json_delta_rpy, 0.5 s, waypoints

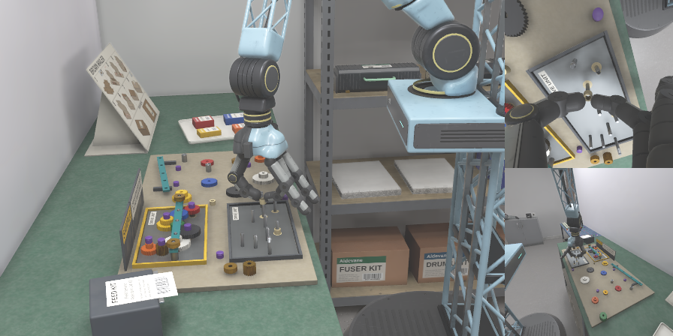R 492 261 61, -4 2 -100, -94 34 4, 7, tips 0 -17 158, 30 111 168, 0 13 160, -30 111 168. Base. Camera 407 1512 639, 8 -92 -37, -100 -7 -3

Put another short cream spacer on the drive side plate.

{"arm": {"position": {"x": 0.1, "y": 0.1, "z": -13.7}, "grip": 0.00, "thumb": {"thumb_x": 0.0, "thumb_y": 2.4, "thumb_z": -1.1}, "index": {"index_x": 0.0, "index_y": 6.4, "index_z": -5.4}, "middle": {"middle_x": 0.0, "middle_y": -4.4, "middle_z": -1.5}, "ring": {"ring_x": 0.0, "ring_y": 6.4, "ring_z": -5.4}}, "base": {"forward": -0.4, "left": 0.0, "turn_left": 0.0}}
